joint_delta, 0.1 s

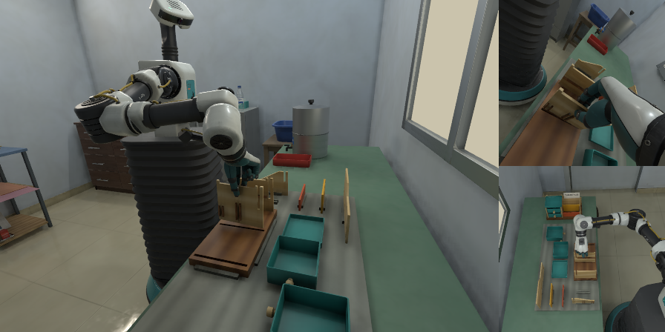R joints 8 75 93 115 -89 -75, 368 -450 144, -4 6 -100, 17 98 6, 1, tips 15 38 124, 23 54 125, 6 53 125, -9 38 59, -20 38 54. Torso joints 308. Base. Camera 508 -1025 411, -17 93 -32, 99 16 -5

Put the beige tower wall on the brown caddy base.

R506493500490489503499t502517494i499492497m499492496r500500500l500501500 B500500500
